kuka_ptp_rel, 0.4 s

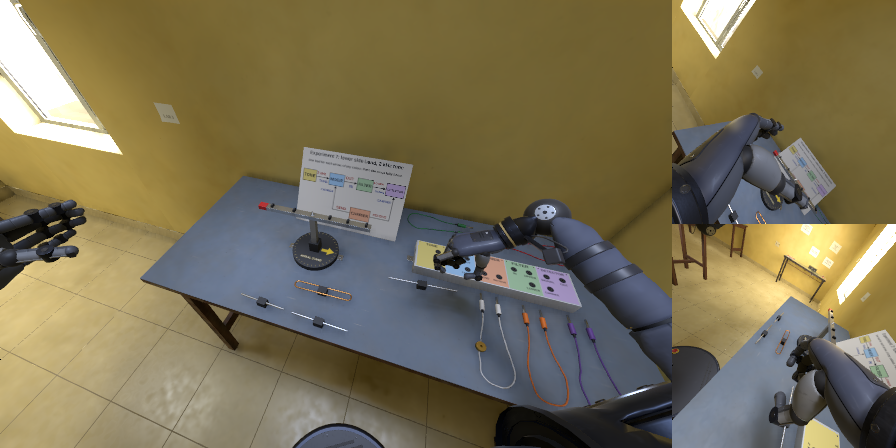R joints -3 61 7 101 104 -83 -54, 393 -360 241, -14 19 -97, 43 90 11, 26, tips 16 18 106, 16 75 108, 6 43 74, -10 40 66, -22 39 59. L joints 1 29 40 130 81 -69 65, 456 317 491, 42 -90 -11, -90 -43 4, 96, tips 15 12 123, 21 -106 124, 4 -106 125, -13 -107 122, -28 -104 102. Torso joints 882. Base. Head -12 45. Camera 129 -17 755, 69 -15 -71, -21 -98 0

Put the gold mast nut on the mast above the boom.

R: PTP_REL {A1 -8.56, A2 -1.17, A3 2.21, A4 -5.17, A5 -1.31, A6 -5.36, A7 -24.14}
R: GRIP(26.5)
